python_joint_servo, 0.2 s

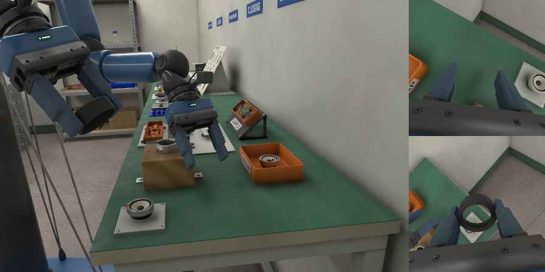R joints -14 5 112 0 -78 -165, 578 -96 217, 62 15 -77, 4 -99 -16, 56. L joints -3 7 85 20 -55 148, 608 124 82, 58 -31 -75, -48 -88 -1, 62. Torso joints 768. Camera 916 -328 305, -54 78 -31, 83 56 -4
right.servo_j([-0.236, 0.093, 1.958, 0.000, -1.353, -2.888])
right.gripper.move(0.056)
left.servo_j([-0.057, 0.121, 1.484, 0.345, -0.961, 2.587])
left.gripper.move(0.062)
torso.move(0.768)

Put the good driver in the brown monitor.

right.gripper.move(0.042)
left.servo_j([-0.136, 0.109, 1.493, 0.415, -0.983, 2.496])
